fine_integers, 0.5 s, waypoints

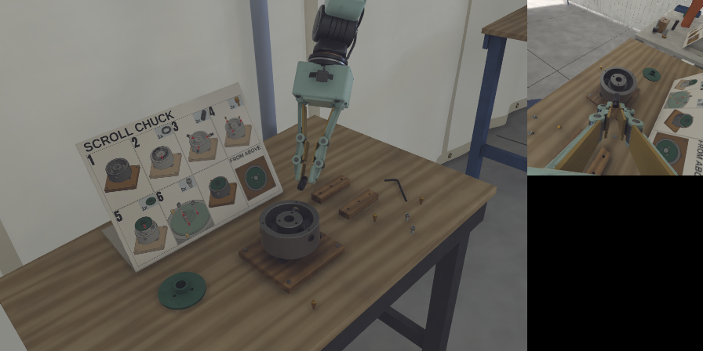R 288 -646 994, 58 28 -76, 47 -88 4, 14. Camera 922 -4 1597, -52 -65 -56, -75 66 -8
28798,-64563,99409,-27448,-7161,-10200,1422

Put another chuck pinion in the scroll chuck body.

29147,-65231,95176,-26419,-7019,-10947,905
